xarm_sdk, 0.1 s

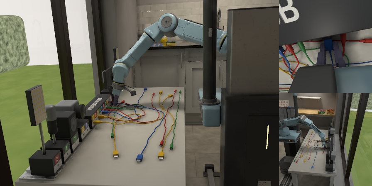R 205 653 37, 1 26 -97, 100 0 1, 18. Base. Camera -1181 291 469, 95 16 -26, 14 -99 -6
arm.set_servo_cartesian([205.1, 653.3, 36.6, 179.7, -14.9, 89.8])
arm.set_gripper_position(207)
base.move(0.0, 0.0, 0.0)

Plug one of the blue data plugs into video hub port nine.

arm.set_servo_cartesian([204.6, 659.6, 36.6, 179.7, -14.9, 89.8])
arm.set_gripper_position(0)
base.move(-0.1, 0.0, 0.0)
